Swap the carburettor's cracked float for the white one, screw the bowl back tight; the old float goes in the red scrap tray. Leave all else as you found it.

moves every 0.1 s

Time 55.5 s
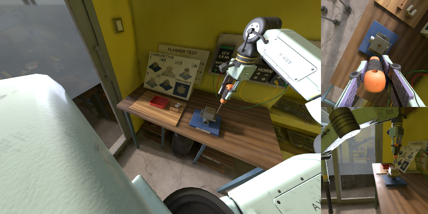C544 R578577354499600500483500599031e591547270

R502504498500436500500e501502501
R502504499500437500500e500498498
R502503499499444500500e500499500
R501500500499475500500
R500497501500510500500
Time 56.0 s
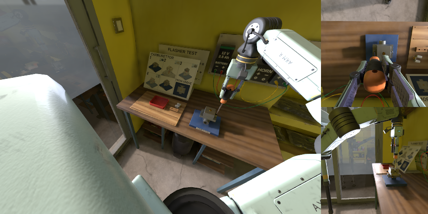C544 R579577353499600498411500547031e590546270

R499497501500538500500
R498497501500554500500
R498499502500561500500
R499499503501563500500e496490496
R500499502501563501500
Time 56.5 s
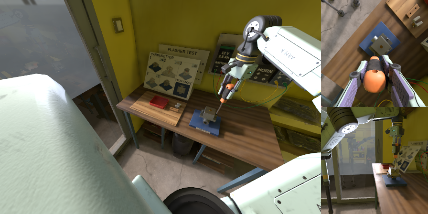C544 R578576354499600499482500598031e588540268

R500500502501562501500
R501500502500563500500e498494498
R501500502500562500500
R501500502500561501500e500501501
R502499501500562500500e501502501
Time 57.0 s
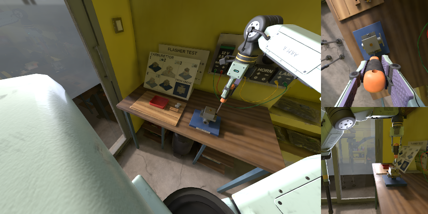C544 R578576355499600502581500559031e587537267

R502500501500562500500e502504502
R502500501500561500500
R502500500500561500500e500500500
R503499499500562500500
R503500499500563500500e501503500
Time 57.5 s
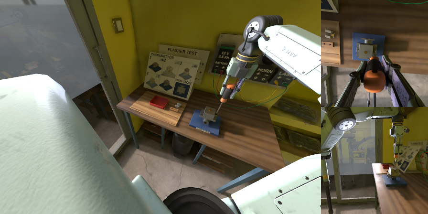C544 R579576355501600502588500452031e587537267

R502499498500561500500
R501500498500562500500e499498499
R501500498500562500500e501502501
R500500498500561500500e501502501
R500501498500559501500e500500500
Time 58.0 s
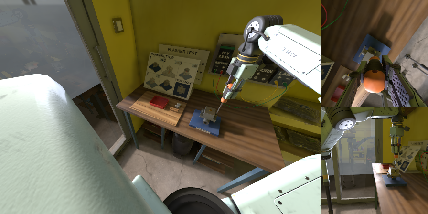C544 R580576354502600500496500400031e587537267

R500503498500551500500e501503500
R500506498500532500500
R500505500500495500500
R500504502500460500500
R500504503500441500500
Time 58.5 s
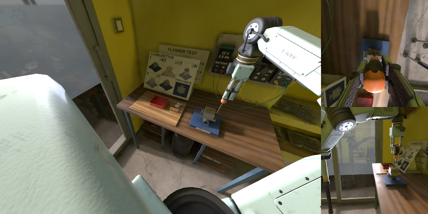C544 R580577354502600500473500404031e588539268

R500504503500437500500
R500504503500436500500e505512503
R499504503500437500500
R499504502500436500500
R498504502500436500500
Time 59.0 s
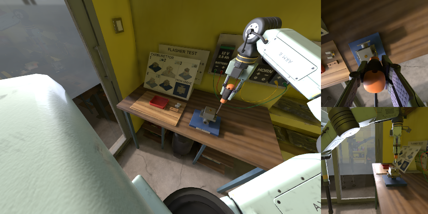C544 R580577355501600501575500434031e590545270

R498504501500437500500e502507501
R498504501500436500500e501503499
R498504500500436501500e502506500
R498504500500436501500e502505501
R498504499500437501500e500498497
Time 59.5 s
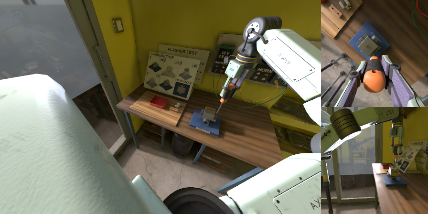C544 R579577355499600501592500539031e591547271

R498504499500437500500e501500498
R499504498500436500500e501502499
R500504498500437501500e501501499
R500504498500437501500e501503500
R500504498500437500500e500499499
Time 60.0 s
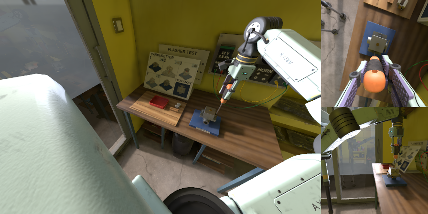C544 R578577354498600500506500600031e591547270

R500504498500436500500e501502500
R501504498499436500500e501501498
R502504499499436500500e500500500
R502503499499444501500e501503501
R501500500499474501500
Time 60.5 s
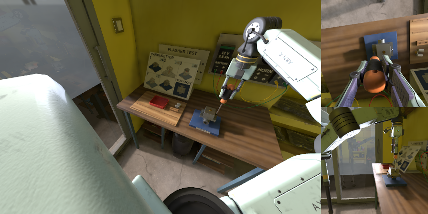C544 R579577353499600499414500551031e591547270

R500497501500506500500
R499497500500514500500
hold
R500499500500501500500
hold
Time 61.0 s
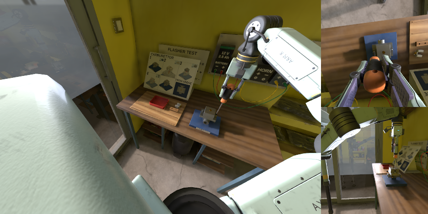C544 R578576353499600498418500557031e590546270

R500500500500504500500
R500500501500525500500
R499499501500548500500
R499499502500559500500
R499500502500560500500
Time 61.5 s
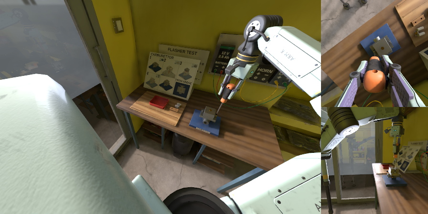C544 R578576354498600499462501593031e589542269

R499500503501561500500
R500500503501562500500
R500499502500562500500e497494497
R501499502500561500500e501503500
R502500502500561500500e501502500
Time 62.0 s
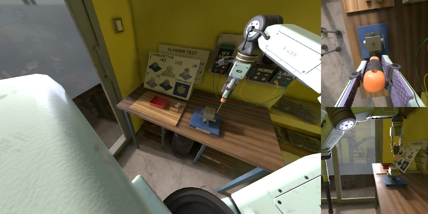C544 R578576355499600501566500575031e587538268

R502500501500562500500e501501500
R502499501500562500500e499499499
R502500501501563500500e500501499
R503500500500561500500e500500499
R502500499500561500500e499497499
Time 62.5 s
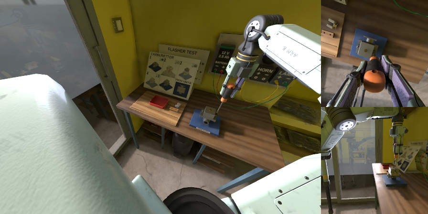C544 R579576355500600502596500473031e587538267

R502499499500562500500e499498499
R502500498500563500500e499498499
R502500498500562500500e501502500
R501500498500561500500
R500500498500562500500e500500500
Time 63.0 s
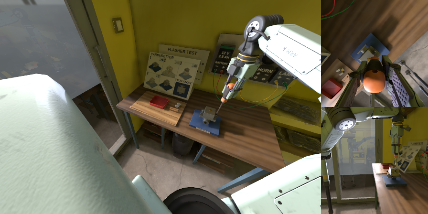C544 R580576355502600501517500401031e587537267

R500500497500559500500
R500503498500550501500e502504500
R500506499500532500500e505510501
R500505501500495500500e506514503
R500504502500460500500e506515504
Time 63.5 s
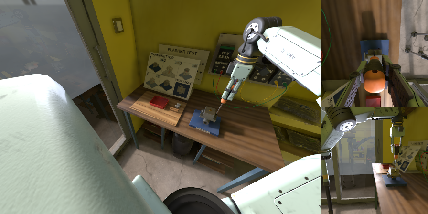C544 R580577354502600499455500411031e588539268

R501504503500441500500e505512502
R500504503500436500500e504510502
R499504502500437500500e505513502
R499503502500436500500
R499504502500436500500
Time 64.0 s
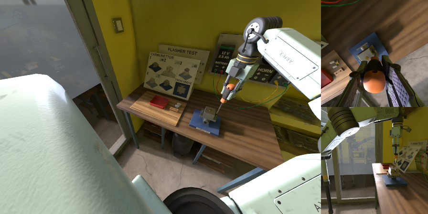C544 R580577355501600501558500419031e590545270

R498504502500436500500e503509502
R498504501500437500500e501502499
R498504501500437500500
R498504500500437500500e501502500
R498504500500435500500e501502499
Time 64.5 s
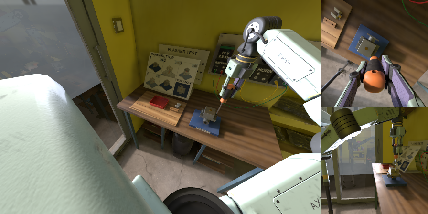C544 R579577355500600502599500516031e591547271

R498504499500435501500e501500498
R499504499500438501500e501501497
R499504498500436500500e502505500
R499504498500437500500e501502498
R500504498500437500500e501501498
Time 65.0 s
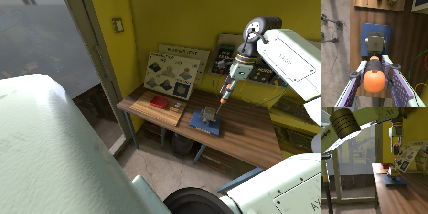C544 R578577355499600501527500596031e591547270

R501504498499437501500e499497499
R501504498499436500500e500499499
R501504498500437500500e502505501
R502504499500437500500e501502499
R502503499499442500500e499499500
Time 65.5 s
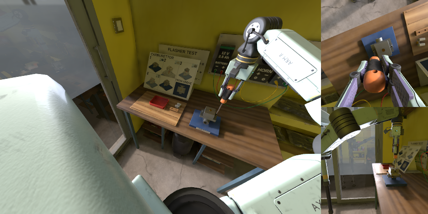C544 R578577353499600499426500567031e591547270

R501500500499473500500
R500497500499510500500
R499496501500539501500
R498497501500554500500
R498499502500560500500
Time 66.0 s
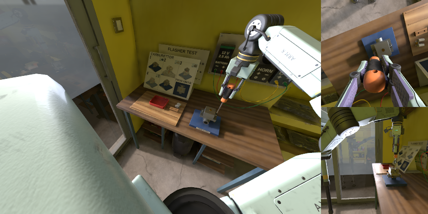C544 R578575354498600499442500581031e589543269

R499500503500562500500e497490496
R500500502500562500500
R500500502501562500500
R500499502501563500500e498495497
R501499502500563500500
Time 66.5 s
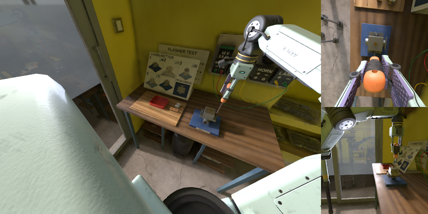C544 R578576355499600501548500588031e587537267

R502500502500562501500e501502501
R502500502500561500500e500500500
R502500501500562500500e502504501
R503499500500562500500
R503500500500563500500e501502500
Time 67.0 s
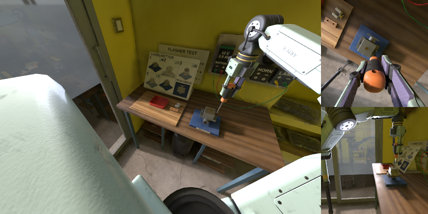C544 R579576355500600502600500495031e587537267

R502500499500562500500
R502501499500562500500e500501500
R502499498500563500500e499498499
R502500498500563500500e501503501
R501500498500563500500e499498500
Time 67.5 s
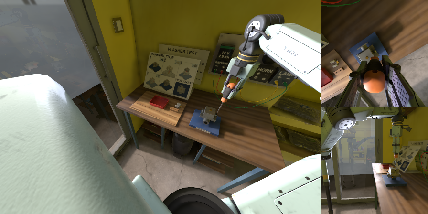C544 R580575355502600501539500408031e587537267

R500500498500563500500e499498500
R500499498500558500500e500499500
R500500498500536500500
R500500499500515500500
hold
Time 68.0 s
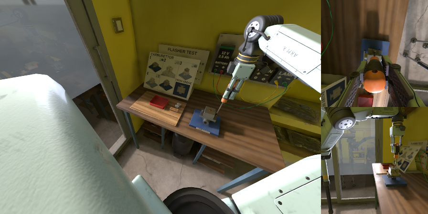C544 R580576354502600500463500407031e587536267

hold
R500503500500512501500
R499507499500519501500
R500505500500493500500
R500504502500460500500
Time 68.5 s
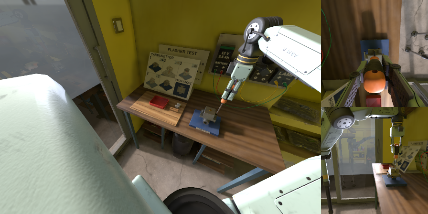C544 R580577354502600500455501411031e587536266

R501504503499441500500
R500504503500438500500
R499504502500436500500e508520505
R499504502500436500500e507520506
R499504502500436500500
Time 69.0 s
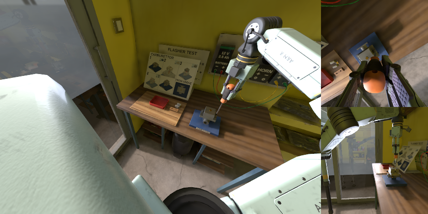C544 R580577355501600501558500418031e590544269

R498504502500436500500
R498504502500437500500e501503501
R498504501500437500500e501503499
R498504500500436500500e501502499
R498504500500436500500e501502498
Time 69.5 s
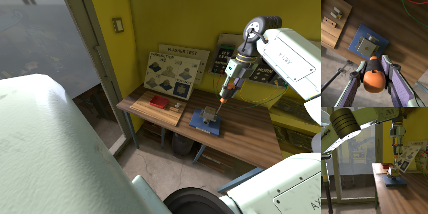C544 R579576355500600502599500517031e591547271

R498504499500436501500e502505500
R499504499500437501500e501501498
R499504498500436501500e501501500
R499504498500438501500e501500498
R500504498500437500500e501501499
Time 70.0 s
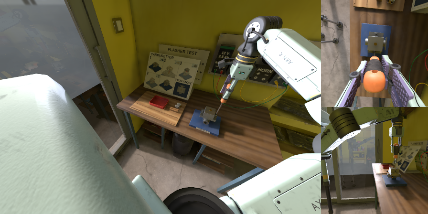C544 R578576355498600501528500596031e591546270

R500504498500436500500e501502500
R501504498500436500500e500500499
R502504498500437500500e501503500
R502504499499436500500e500500499
R502503499499442500500e500499500
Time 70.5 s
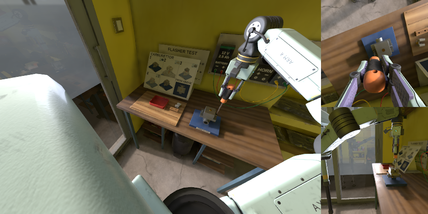C544 R578576353499600499425500566031e590546270

R501500500499474500500
R500497500500510500500
R499497501500538500500
R498497501500551500500
R498499502500556501500
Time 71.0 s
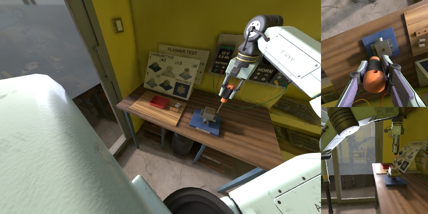C544 R578576354499600499440500580031e589543269

R499499502500557500500
R500499502500558500500
R500499502501557500500
R500500502501557500500e499497497
R500500502500557500500e500501500
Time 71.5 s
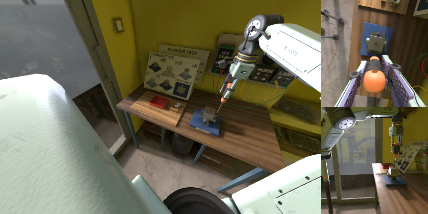C544 R578575355499600501540500592031e587537267

R501501502500556501500e501503501
R502500502500557501500e500500500
R502500501500557500500e501502500
R502499501500558500500e500500500
R502500500500558500500e499498499
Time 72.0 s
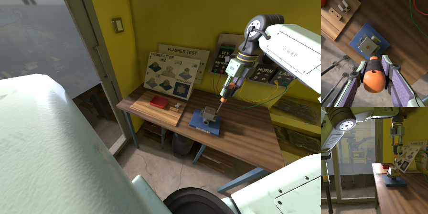C544 R579575355499600502599500514031e587537267

R503500500500556500500e500500500
R502503500500547500500
R501506500500531500500
R500505500500496500500
R498504500500463500500
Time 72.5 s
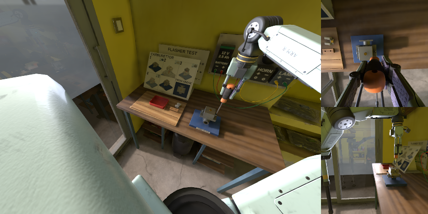C544 R580576356501600502589500455031e587537267

R498504500500445500500
R498504500500440500500
R498504500500440500500e505513504
R498504499500441500500
R499504499500440500500
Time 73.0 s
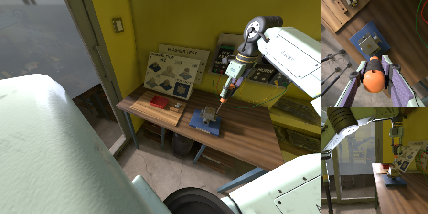C544 R578576355499600502586500551031e590543269

R499504499500440500500
R499504499500440500500e503509503
R500504498500440500500e501501499
R501504498500441500500e502504500
R501504498500441500500e500499500
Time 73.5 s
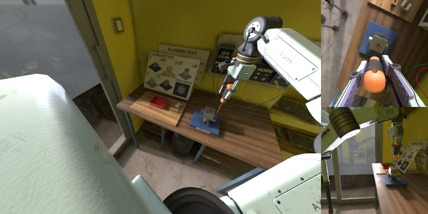C544 R578576354498600500498500600031e591547270

R501504498500440500500e500500499
R501504498500440500500e501502500
R502504499500441500500e501501499
R502504499500444500500e501501500
R502504500500464500500
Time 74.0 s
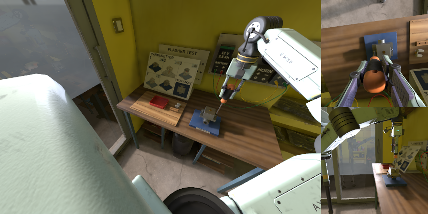C544 R579576353499600499413500549031e591546270

hold
R500504501500496500500
R500504500
hold
R501503500499497500500
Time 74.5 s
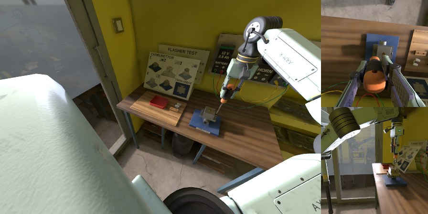C544 R579576353500600499407500538031e591547270

R502496499499485500500
R502490495500476500500
R496490485500492500500
R488495478500514500500
R478499482500527500500
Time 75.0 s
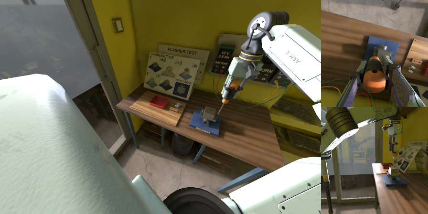C544 R577573348500600499404500528031e591546266

R470500492499530501500
R461500505499529501500
R454500515500530501500
R452501520500530500500
R452503521500529500500
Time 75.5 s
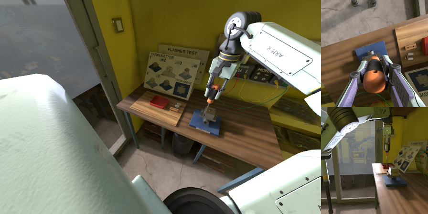C544 R557574351499600498432501574031e587539271

R447506522499529496500e478490537
R442511523497529491500e471492547
R438516523497529488500e464497555
R439518522498529487500e458497552
R439519522500529487500
